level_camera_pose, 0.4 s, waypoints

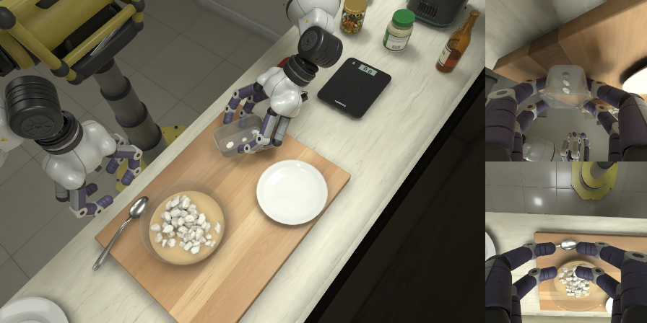R -412 821 390, 0 100 0, 61 0 80, 40, tips 29 -33 211, 29 32 211, -29 32 211, -29 -32 211. L -82 927 601, -64 72 -27, 39 0 -92, 71, tips 29 48 234, 29 -48 234, -29 -56 234, -29 55 234. Camera 1001, -8 88 48, 100 9 0
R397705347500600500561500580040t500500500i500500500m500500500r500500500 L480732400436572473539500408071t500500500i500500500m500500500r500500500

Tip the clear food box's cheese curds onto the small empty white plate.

Ri500501500m500501500r500499500 L480728399437573474538500407056t500493499i500510499m500516497r500485497
